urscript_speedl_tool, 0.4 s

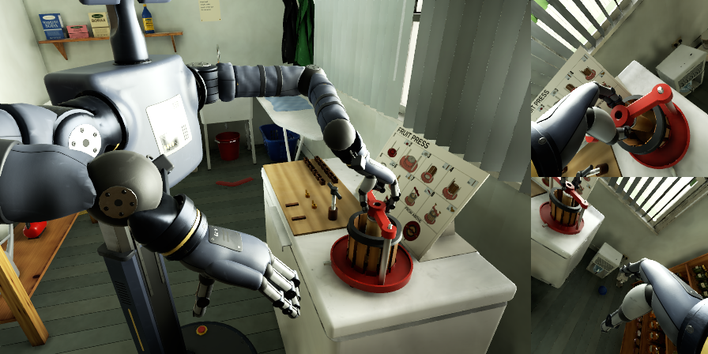R -44 341 301, 0 100 0, 99 0 16, 96, tips 15 -12 123, 21 106 124, 4 106 125, -13 107 122, -28 104 102. L 264 460 693, 0 100 0, -100 0 -2, 38, tips 15 -19 124, 24 -72 125, 5 -72 126, -10 -43 56, -22 -42 51. Base. Camera 667, -2 46 89, 100 5 0

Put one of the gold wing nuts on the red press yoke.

speedl(in_tool([0.000, 0.000, 0.000, 0.00, 0.00, 0.00]), a=5) # right
rq_move(0) # right
set_thumb([0.000, 0.000, 0.000]) # right
set_index([0.000, 0.000, 0.000]) # right
set_middle([0.000, 0.000, 0.000]) # right
set_ring([0.000, 0.000, 0.000]) # right
set_little([0.000, 0.000, 0.000]) # right
speedl(in_tool([-0.003, 0.002, -0.027, 0.00, 0.00, -0.02]), a=5) # left
rq_move(124) # left
set_thumb([0.000, 0.012, 0.000]) # left
set_index([0.000, -0.013, 0.000]) # left
set_middle([0.003, -0.013, 0.000]) # left
set_ring([0.001, 0.004, 0.010]) # left
set_little([-0.001, 0.005, 0.011]) # left
set_base([0.000, 0.000, 0.000])
